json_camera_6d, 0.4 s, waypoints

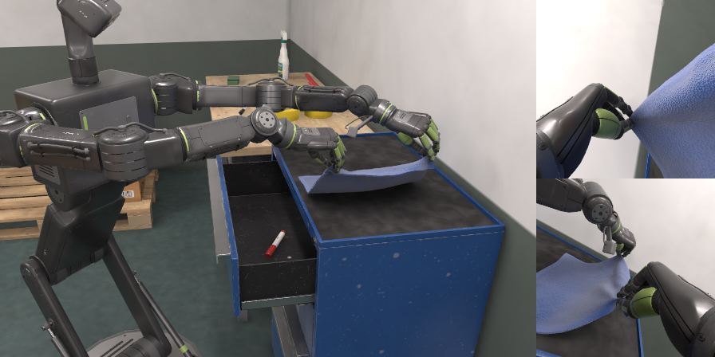R 156 -36 1142, 43 70 57, 88 -45 -12, 0, tips 16 38 125, 22 52 126, 3 52 125, -12 47 122, -27 49 109. L 412 -61 1204, 63 71 32, -50 6 86, 0, tips 16 -40 125, 24 -55 126, 2 -50 126, -12 -46 122, -28 -49 109. Camera 1560, 0 -90 -43
{"right": {"position": [0.156, -0.036, 1.142], "rotation": [-0.180, -0.555, 0.812, 0.883, -0.455, -0.115], "gripper": 0.000, "thumb": [0.016, 0.038, 0.125], "index": [0.022, 0.052, 0.126], "middle": [0.003, 0.052, 0.125], "ring": [-0.012, 0.047, 0.122], "little": [-0.027, 0.049, 0.109]}, "left": {"position": [0.412, -0.061, 1.204], "rotation": [-0.599, 0.698, -0.392, -0.500, 0.056, 0.864], "gripper": 0.000, "thumb": [0.016, -0.040, 0.125], "index": [0.024, -0.055, 0.126], "middle": [0.002, -0.050, 0.126], "ring": [-0.012, -0.046, 0.122], "little": [-0.028, -0.049, 0.109]}}

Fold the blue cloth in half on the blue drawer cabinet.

{"right": {"position": [0.154, -0.124, 1.089], "rotation": [-0.218, -0.519, 0.826, 0.822, -0.554, -0.131], "gripper": 0.000, "thumb": [0.019, 0.073, 0.107], "index": [0.019, 0.030, 0.117], "middle": [0.005, 0.042, 0.121], "ring": [-0.012, 0.048, 0.122], "little": [-0.028, 0.049, 0.109]}, "left": {"position": [0.416, -0.144, 1.150], "rotation": [-0.581, 0.675, -0.455, -0.453, 0.196, 0.870], "gripper": 0.000, "thumb": [0.019, -0.074, 0.106], "index": [0.019, -0.033, 0.117], "middle": [0.004, -0.038, 0.120], "ring": [-0.013, -0.046, 0.122], "little": [-0.028, -0.049, 0.109]}}
